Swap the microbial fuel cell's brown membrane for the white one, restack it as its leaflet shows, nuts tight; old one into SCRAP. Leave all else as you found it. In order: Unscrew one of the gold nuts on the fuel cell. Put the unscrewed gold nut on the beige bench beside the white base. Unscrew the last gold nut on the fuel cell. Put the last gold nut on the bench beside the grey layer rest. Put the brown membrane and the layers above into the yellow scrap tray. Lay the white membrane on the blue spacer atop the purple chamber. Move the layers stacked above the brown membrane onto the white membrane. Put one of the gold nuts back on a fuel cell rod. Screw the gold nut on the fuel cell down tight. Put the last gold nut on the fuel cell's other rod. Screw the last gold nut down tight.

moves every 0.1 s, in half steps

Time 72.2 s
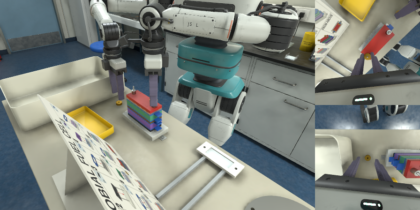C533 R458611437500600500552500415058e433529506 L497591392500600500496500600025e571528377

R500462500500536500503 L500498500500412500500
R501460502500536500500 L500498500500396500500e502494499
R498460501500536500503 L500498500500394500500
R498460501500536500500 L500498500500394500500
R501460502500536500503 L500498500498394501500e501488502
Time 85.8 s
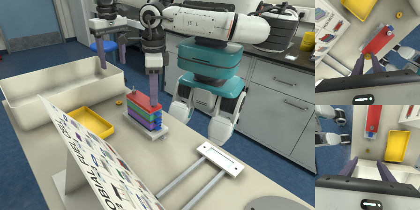C533 R457577438500600500426500433075e435516509 L497590392500600500487500599026e570528377

L501500502500394500500
L501500502500392500500e502492501
L501500502500392500500
L501500502500394500500
L501500502500394500500
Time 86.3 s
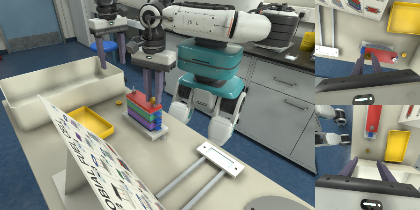C533 R457577438500600500426500433075e435517509 L497590392500600500408500540026e571527377

L501500502500392500500e502492499
L501500502500392500500
L501500502500392500500
L501500502500392500500e502494499
L501500502500394500500
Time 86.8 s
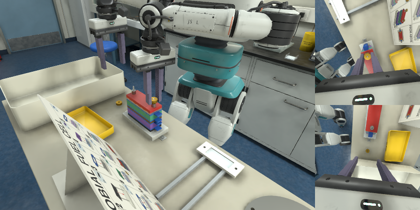C533 R457577438500600500426500433075e435516509 L497590392500600500419500441026e571526377

L501500502500394500500
L501500502500392500500e501490502
L501500502498392501500
L500500500498392501500
L500500500500392500500e501488502
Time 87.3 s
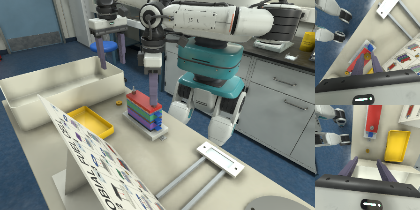C533 R457577438500600500426500433075e435516509 L497590392500600500510500400026e571524377

L500500500500392500500
L500500500500392500500
L500500500500392500500
L500500500500394500500e501488502
L500500500500394500500
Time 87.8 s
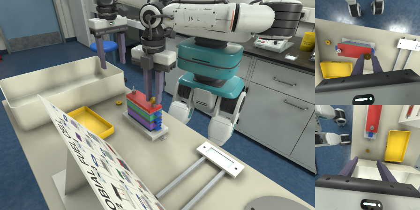C533 R457577438500600500426500433075e435516509 L497590392500600500591500458026e571521378

L500500500500392500500
L500500500500392500500
L500500500500392500500e501484504
L500500500500392500500
L500500500500392500500
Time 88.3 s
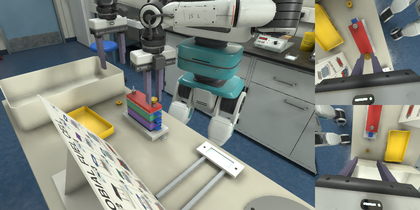C533 R457577438500600500426500433075e435517509 L497590392500600500582500557026e571518378

L500500500500400500500
L500500500500438500500
hold
hold
L500500500500500500500
L500500500500500500511
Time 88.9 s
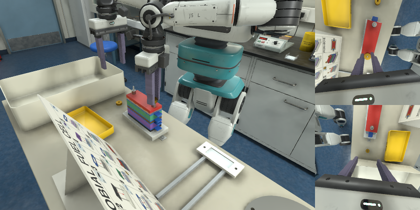C533 R457577438500600500426500433075e435517509 L497590392500600500547500588026e571518379

L500500500500502500500
L500500500500510500500
L500500500500548500500e500498500
L500500500500588500500
L500500500500604500500
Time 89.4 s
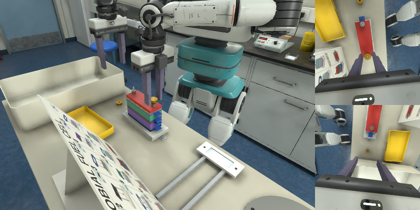C533 R457577438500600500426500433075e435516509 L497590392500600500581500558037e571518378

L500500500500606500500
L500500500500608500500e499508498
L500500500500608500500
L500502500500606500500
L500502500500606500500e500504500
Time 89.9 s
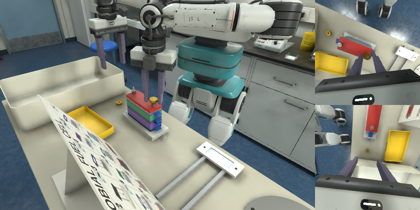C533 R457577438500600500426500433075e435516509 L497590392500600500592500460037e571522377

L500500500500608500500
L501498502500608500500
L500500500500608500500
L500502500498608501500e498508499
L500500500498606501500
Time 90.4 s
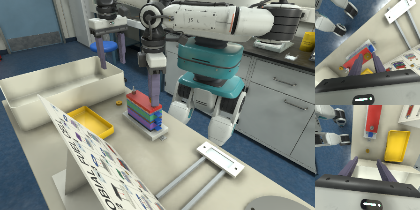C533 R457577438500600500426500433075e435516509 L497590393500600500511500401037e571524377

L500500500500606500500
L500502500499608498500e498506501
L500500500500608500500
L500498500500606500500e500502500
L500500500500606500500
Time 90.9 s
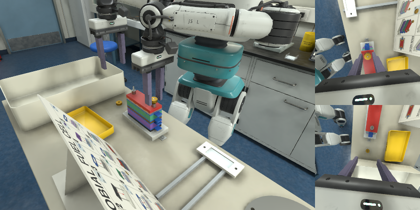C533 R457577438500600500426500433075e435516509 L497590392500600500421500439037e571526377

L498500501500608500500
L500500500500608500500e500502500
L500502500500608500500
L500500500500608500500
L500500500500606500500e502502499
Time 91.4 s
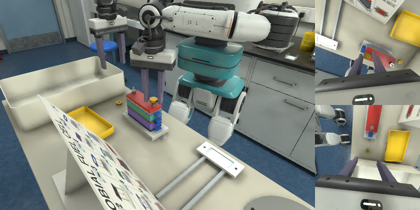C533 R457577438500600500426500433075e435516509 L497590393501600500408500538037e570527377

L500500500501606502500
L500500500501608502500
L500502500500608500500e500502500
L500500500500606500500
L500498500500598500476
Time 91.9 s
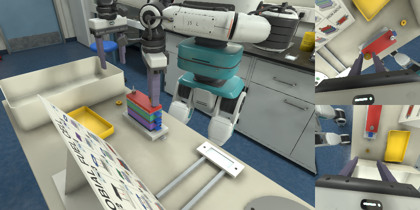C533 R457577438500600500426500433075e435516509 L497590393500600500484500599037e571528377

L499500498500560500500
L500502500500512500500
L501502502500456500500e502496499
L501500502500412500500
L501500502500394500500
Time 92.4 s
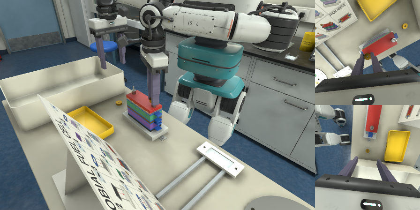C533 R457577438500600500426500433075e435516509 L497590392500600500458500591026e571528377

L501500502500392500500e500496500
L501500502500392500500
L501500502500392500500e500494500
L501500502500392500500
L501500502500392500500e501490502
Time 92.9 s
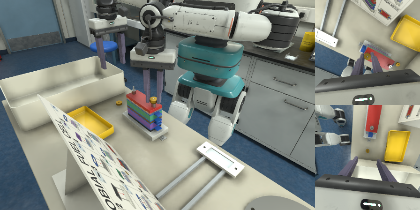C533 R457577438500600500426500433075e434516509 L497590392500600500400500509026e571527377

L501500502500394500500
L501500502500394500500
L501500502500392500500e500494500
L501500502500392500500
L501500502500392500500
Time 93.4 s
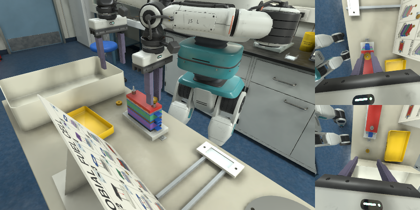C533 R457577438500600500426500433075e435516509 L497590392500600500442500419026e571526377

L501500502500392500500e501488502
L501500502500394500500
L501500502500394500500
L500500500500392500500
L500500500500392500500e501488502
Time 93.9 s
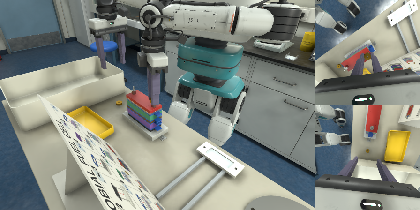C533 R457577438500600500426500433075e435517509 L497590392500600500540500408026e571524377

L500500500500392500500
L500500500500392500500
L500500500500392500500
L500500500500392500500e501488502
L500500500500392500500
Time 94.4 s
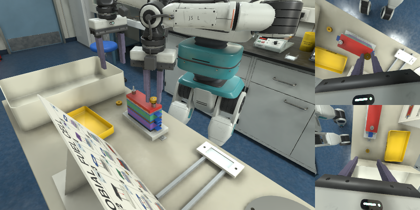C533 R457577438500600500426500433075e435516509 L497590392500600500599500488026e571521378

L500500500500392500500
L500500500500394500500e501490502
L500500500500394500500
L500500500500392500500e499484504
L500500500500400500500
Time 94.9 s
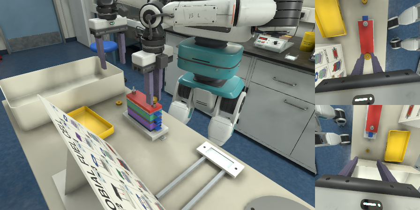C533 R457577438500600500426500433075e435516509 L497590392500600500561500579026e571518378

L500500500500438500500
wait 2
L500500500500500500500
L500500500500500500511
hold
L500500500500510500500
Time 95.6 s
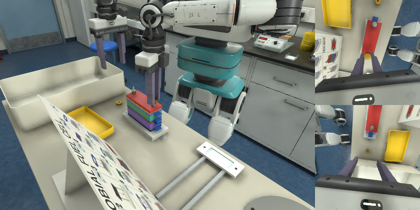C533 R457577438500600500426500433075e435516509 L497590392500600500547500588031e571517379

L500500500500548500500
L500500500500586500500
L500502500500602500500e499508498
L500502500500604500500
L500500500500606500500
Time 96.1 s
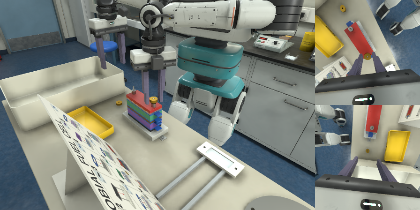C533 R457577438500600500426500433075e435516509 L497590392500600500597500523037e571520378

L500500500500606500500
L500500500500606500500e498508499
L501500502500606500500
L500500500500604500500
L500502500499604498500e499502502
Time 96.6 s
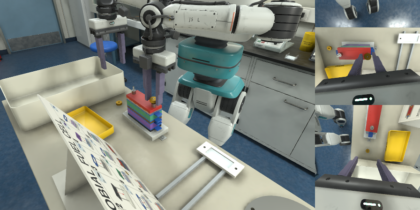C533 R457577438500600500426500433075e435516509 L497590392500600501570500429037e571523377

L500500500498606501500
L500498500498606501500
L500500500500606500500
L498502501500606500500e498508499
L500500500500604500500
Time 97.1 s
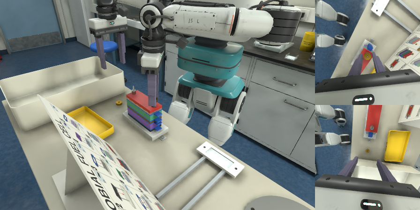C533 R457577438500600500426500433075e435516509 L497590392500600500476500403037e571525377

L501500502500604500500
L500502500500606500500e498504501
L500500500500606500500
L500500500498606501500
L500500500498598501477e500504500
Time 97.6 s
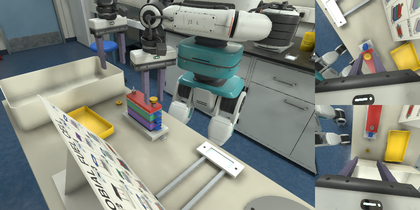C533 R457577438500600500426500433075e435516509 L497590393500600500405500469037e571527377

L500500500500558500500
L500500500500510500500
L500500500500456500500
L500500500500414500500e501490502
L500500500500396500500
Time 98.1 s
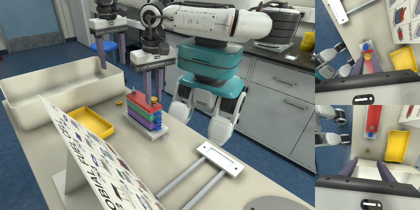C533 R457577438500600500426500433075e435517509 L497590393500600500417500444026e571526377

L502500499500394500500
L502500499500394500500
L502500499500394500500e500492500
L502500499500396500500
L502500501500396500500
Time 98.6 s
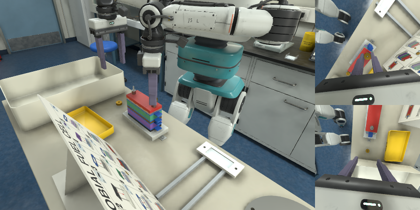C533 R457577438500600500426500433075e435516509 L497590392500600500504500400026e571524377

L502500501500394500500e501488502
L502500501500394500500
L502500501500394500500
L502500501500394500500
L501502502500394500500e501490502
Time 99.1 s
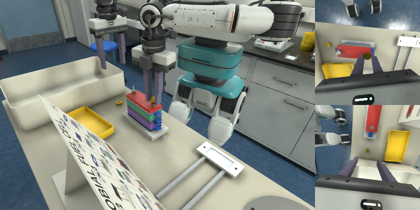C533 R457577438500600500426500433075e435516509 L497590392500600500588500452026e571523377

L501502504500394500500
L501502502500396500500
L501502502502396501500e502486501
L501502502501394502500
L501502502500394500500
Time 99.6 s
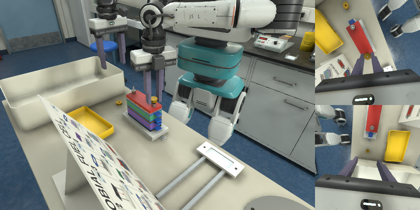C533 R457577438500600500426500433075e435516509 L497590392500600499587500550026e571519378

L499502502500396500500
L499500502500402500500
L499496502501440502500
L498492501501480502500
L498492501
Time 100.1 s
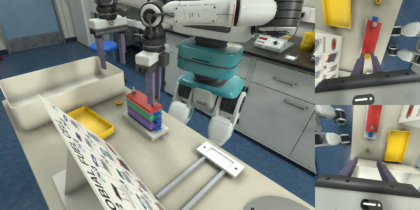C533 R457577438500600500426500433075e435516509 L497589392500600500546500589026e571518378

hold
hold
L498478501e501484504
L501458498502500499500e504474505
L510452484
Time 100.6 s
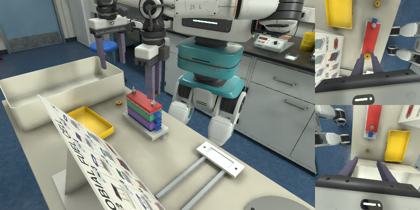C533 R457577438500600500426500433075e435516509 L498583392500600500546500589026e571515379

R501500498 L525458465500502500500
R511502488 L539476442500510500500
R522502477 L552496424500520500500
R534504460 L554512417500528500500
R547504448 L553524421499534498500
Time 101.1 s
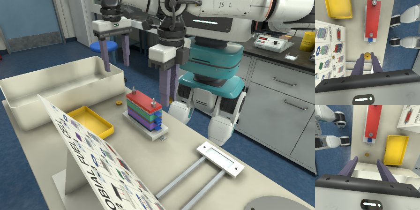C533 R463577431500600500426500433075e435515503 L510580373499600501561500579026e584515373

R558504436e520480421 L544548432499538498500e540524482
R565506426 L534570448500538500500
R567506423 L523586464498538501500
R567506425 L513596481500538500500
R558506436 L506598492500538500500
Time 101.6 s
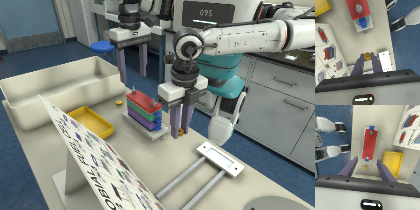C533 R481579411500600501426500433075e443512478 L517603363500600501585499552026e591526369

R548504446 L501596498498536501500e495542497
R536502460 L500582500498530501500
R523502474 L499566502500524500500
R511502488 L500546500
L500528500
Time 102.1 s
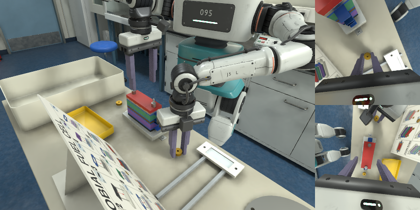C533 R488580403500600500426500433075e450511468 L517621362501600501595499533026e590536368

L500514500501500502500
L500504500500500500522
hold
L500498500500498500500
hold
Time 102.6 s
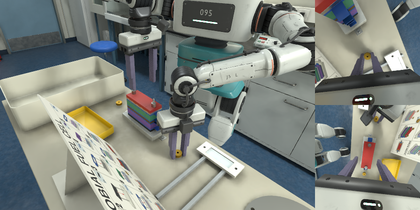C533 R488580403500600500426500433075e450511468 L517622362500600500594499533034e590537368

hold
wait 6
L500502500
hold
hold
hold
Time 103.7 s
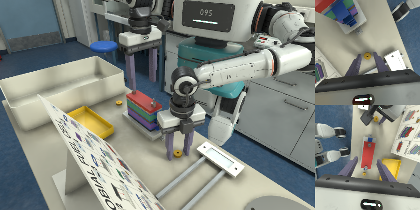C533 R488580403500600500426500433075e450511468 L517623362500600501594500533048e590537368

R500522500 L500482500500510500500
R499548498 L504462501498520501507
R498570499 L524446497498528501500
R500584500e497532490 L552444491500534500519e555466490
R501584502 L579466484502536499500e578476489
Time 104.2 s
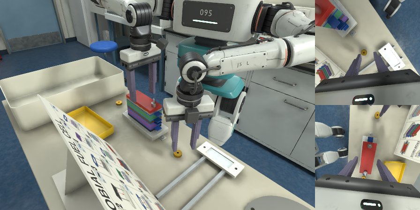C533 R488594403500600500426500433075e449518466 L523612362500600499599500513051e597531367

R500574500 L595490484502536499526e594488492
R500554500 L600500484502536499500
R500536500 L592500485500536500505
R500518500 L572502489499536498500
R500504500500500500463 L548500492501536498500
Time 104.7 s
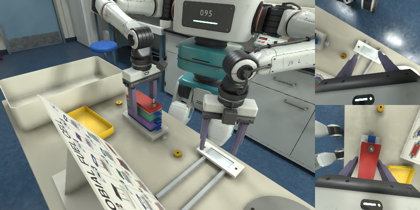C533 R488608403500600500426500433075e448524465 L548611357499600499597501478082e622531367

R500500500 L522500497501536498500
R500502500 L506500500499536498500
L500500500500536500500
L500502500500536500500e500498500
L500502500500536500500
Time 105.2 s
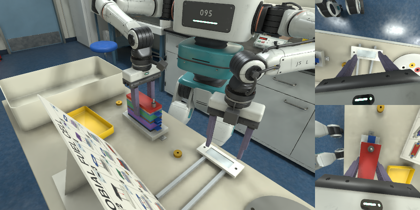C533 R488608403500600500426500433054e448524465 L551611357499600500584500445082e624531367

L500500500500536500500
L500500500500536500500
L499500498500536500500
L500500500499536498500
R498500501 L500500500499536498500e496494499
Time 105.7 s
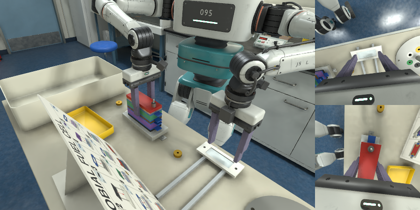C533 R488608403500600500426500433054e448524465 L551611357500600500559500419082e624531367

R498486501 L500500500500538500500
R500470500 L500500500500536500500
R500448500 L500500500500536500500
R500436500 L500498500500536500500
R500430500 L500498500500536500500
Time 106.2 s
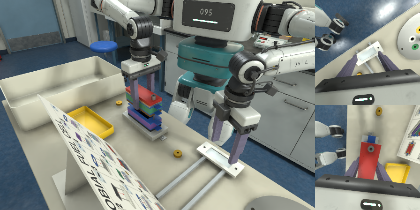C533 R488599403500600500426500433054e448519466 L551611357500600500527500404082e624531367

R500430500 L500500500500536500500
R500432500 L500500500500536500500
R498436499 L500500500500536500500
R478442496 L500500500500536500500e502492501
R455452495e496484516 L500500500500536500500
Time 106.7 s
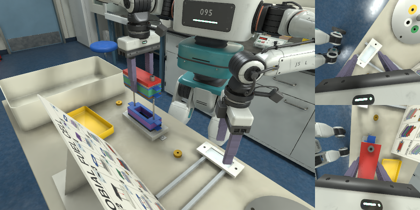C533 R486581403500600500426500433054e449513468 L551611357500600500491500400082e624531367

R429472492e489492520 L501498502500536500500
R409492490500498500500e485504519 L501500502500536500500
R403504490501496502500 L500502500500536500500
R402502488499496502500 L500500500500536500500
R405506489 L502500499500536500500
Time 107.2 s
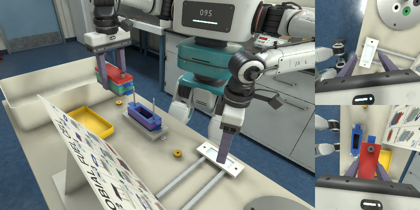C533 R462579400500600500428500431054e445514473 L551611357500600500457500410082e624530367

R405514491500496500500 L500500500501536502500
R409530490 L500500500501536502500
R420546491499496502500 L501500502500536500500
R435564492499494502500 L500500500500530500500
R450576494 L500500500500522500500
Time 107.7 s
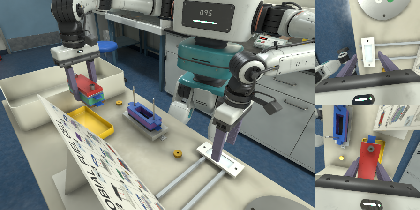C533 R438590398501600500431501428054e444522472 L550611357500600501429500429082e624531367

R472578496499496502500 L502500499500512500500
R487568498499496502500
R496550499500496500500
R499532498
R501514498
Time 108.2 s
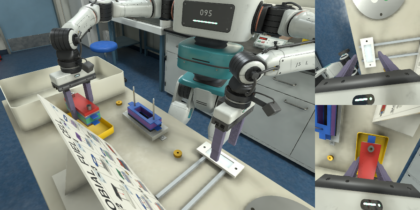C533 R433608397500600500433501426054e444531471 L551611357500600501426500433082e624531367

hold
hold
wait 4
R502494501
hold
hold
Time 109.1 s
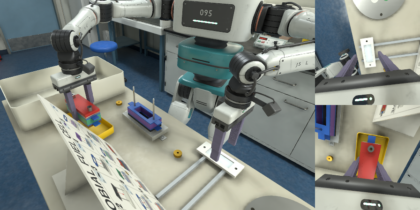C533 R434608397500600500433500426054e443531471 L551611357500600501426500433082e624531367

hold
R502516501 L494518502
R505538503 L488536502498500501500
R502548501 L492540500
R500540500 L496532501
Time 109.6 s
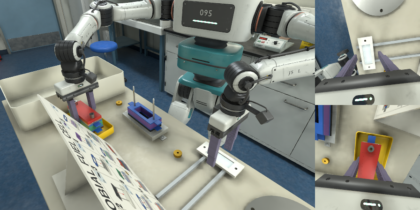C533 R434617397500600501433501426054e444535470 L549618357500600500426500433082e622534367

R500528500 L500518500
R500518500 L500506500
R500508500
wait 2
R501502502500500500511 L500500500500500500460
L500500500500500500460
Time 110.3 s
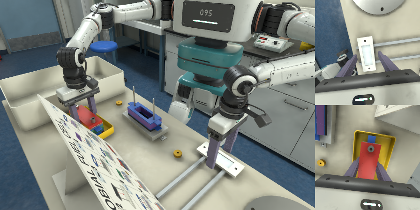C533 R434621397500600500433500426054e444537470 L549620357500600500426500433082e622535367

L500500500500500500460
L500498500500500500460
L500498500500500500479
R500500500
R500496500
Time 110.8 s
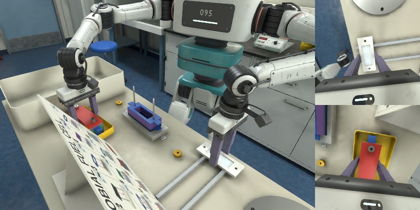C533 R434621397500600500433500426065e444538470 L549619357500600500426500433053e622535367

R500490500
R500488500
hold
hold
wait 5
R499500498
